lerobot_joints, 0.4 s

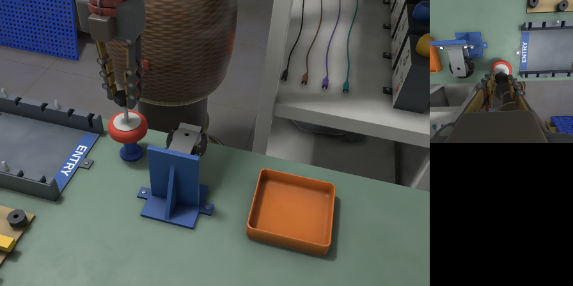R joints -17 7 31 105 0 37 11, 497 139 161, 1 0 -100, 9 -100 0, 30. Torso joints 258. Camera 1018 484 646, -67 -22 -71, -34 94 4
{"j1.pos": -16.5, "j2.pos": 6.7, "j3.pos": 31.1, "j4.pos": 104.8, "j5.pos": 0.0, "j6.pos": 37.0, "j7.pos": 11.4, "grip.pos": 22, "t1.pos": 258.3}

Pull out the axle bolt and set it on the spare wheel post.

{"j1.pos": -16.6, "j2.pos": 7.3, "j3.pos": 31.7, "j4.pos": 104.7, "j5.pos": 0.0, "j6.pos": 35.8, "j7.pos": 11.5, "grip.pos": 14, "t1.pos": 258.3}
